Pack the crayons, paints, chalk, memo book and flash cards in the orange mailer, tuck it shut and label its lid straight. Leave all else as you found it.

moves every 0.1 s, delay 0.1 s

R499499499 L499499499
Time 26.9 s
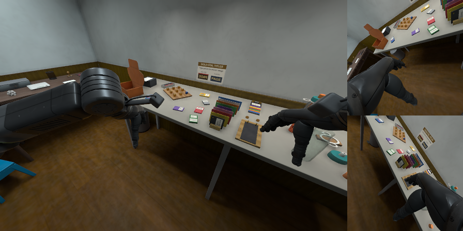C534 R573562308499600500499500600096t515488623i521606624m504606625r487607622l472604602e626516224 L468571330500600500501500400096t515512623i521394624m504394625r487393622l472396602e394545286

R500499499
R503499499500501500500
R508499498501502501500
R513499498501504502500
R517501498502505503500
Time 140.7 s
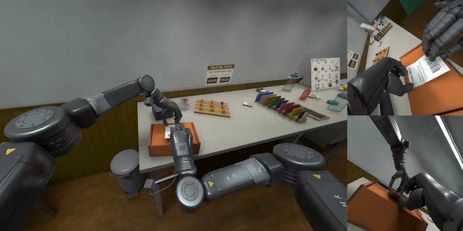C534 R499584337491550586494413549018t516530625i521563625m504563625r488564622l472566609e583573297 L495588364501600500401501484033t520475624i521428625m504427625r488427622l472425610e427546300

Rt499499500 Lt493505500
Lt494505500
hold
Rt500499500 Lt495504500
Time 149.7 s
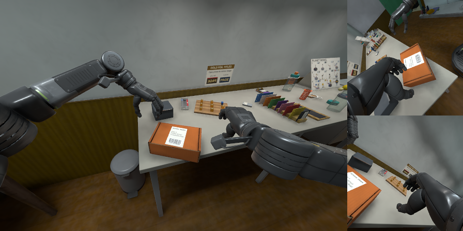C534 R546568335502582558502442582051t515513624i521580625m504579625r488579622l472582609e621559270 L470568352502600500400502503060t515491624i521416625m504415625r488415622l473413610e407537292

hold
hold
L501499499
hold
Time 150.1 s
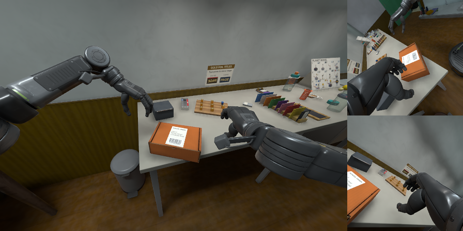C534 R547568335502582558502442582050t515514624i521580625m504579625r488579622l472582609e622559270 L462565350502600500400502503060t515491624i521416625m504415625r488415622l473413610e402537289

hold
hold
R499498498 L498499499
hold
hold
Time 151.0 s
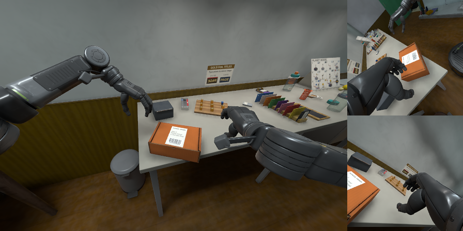C534 R547568335502582558502442582050t515514624i521580625m504579625r488579622l472582609e621559270 L462565350501600500400501503060t515491624i521416625m504415625r488415622l473413610e402537289

hold
hold
hold
hold
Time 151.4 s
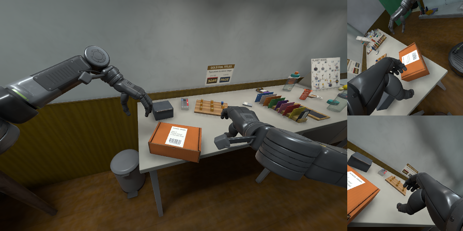C534 R547568335502582558502442582050t515514624i521580625m504579625r488579622l472582609e621559270 L462565350501600500400501503060t515491624i521416625m504415625r488415622l473413610e402537289

done
